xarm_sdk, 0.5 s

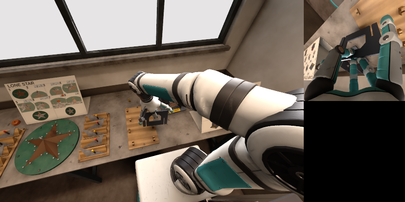R 370 68 218, 5 -26 -96, 100 5 4, 0, tips 0 -11 144, 93 -31 144, 5 3 149, -6 2 149, -89 -29 145. Base. Camera 16 169 750, 63 -15 -76, -23 -97 0
arm.set_servo_cartesian([370.2, 68.3, 218.0, 177.8, 15.5, 92.1])
arm.set_gripper_position(0)
arm.move_thumb(0.0, -11.0, 144.5)
arm.move_index(93.1, -30.5, 143.8)
arm.move_middle(5.0, 2.7, 149.2)
arm.move_ring(-5.7, 1.8, 148.7)
arm.move_little(-89.5, -28.9, 144.7)
base.move(0.0, 0.0, 0.0)

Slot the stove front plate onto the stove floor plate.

arm.set_servo_cartesian([442.1, -25.8, 252.9, 173.4, 16.4, 96.7])
arm.set_gripper_position(99)
arm.move_thumb(0.0, 8.7, 130.6)
arm.move_index(92.8, -30.5, 144.0)
arm.move_middle(-12.6, -17.2, 131.6)
arm.move_ring(12.1, -17.4, 130.3)
arm.move_little(-89.1, -28.8, 144.9)
base.move(-0.1, 0.1, 0.0)
